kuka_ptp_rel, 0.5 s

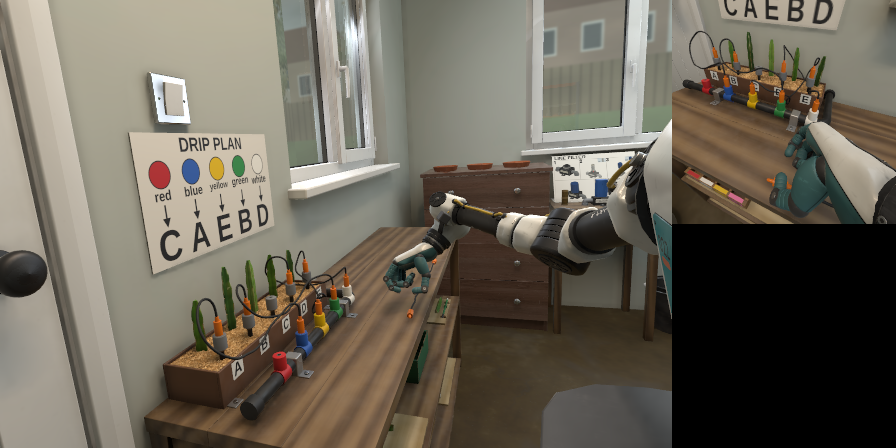R joints 40 60 58 97 -84 -27, 497 -543 54, -7 52 -85, 98 19 3, 13, tips 17 27 106, 17 67 107, 7 43 75, -10 41 66, -21 40 59. Torso joints 188. Base. Camera 191 327 409, 48 -86 -18, -88 -47 -8

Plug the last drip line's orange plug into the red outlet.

PTP_REL {A1 3.19, A2 -3.18, A3 -6.20, A4 -4.73, A5 -1.62, A6 -5.82}
GRIP(13.5)
